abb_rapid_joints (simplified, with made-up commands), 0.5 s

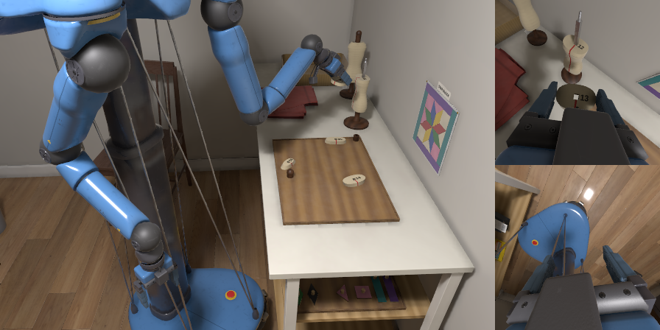R joints 3 -48 108 0 -60 13, 92 -216 732, 0 0 -100, -27 -96 0, 94. L joints 72 12 114 8 -81 -9, 274 726 1063, 34 62 -71, 88 -48 0, 75. Torso joints 753. Base. Camera 686 -695 1683, -42 70 -58, 87 50 -3
T_ROB_R: MoveAbsJ [2.8,-48.0,107.9,0.1,-60.0,12.7], v10, fine, tool0;
T_ROB_R: g_MoveTo 94.0;
T_ROB_L: MoveAbsJ [72.3,11.6,113.5,7.6,-80.6,-8.8], v10, fine, tool0;
T_ROB_L: g_MoveTo 74.9;
Set_torso [752.7];
Set_base [0.0,0.0,0.0];

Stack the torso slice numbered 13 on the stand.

T_ROB_R: MoveAbsJ [4.3,-48.0,107.9,0.1,-60.0,11.2], v20, fine, tool0;
T_ROB_L: MoveAbsJ [78.3,36.5,87.5,28.4,-87.8,-34.1], v300, fine, tool0;
T_ROB_L: g_MoveTo 73.3;
Set_base [0.1,-0.1,0.0];
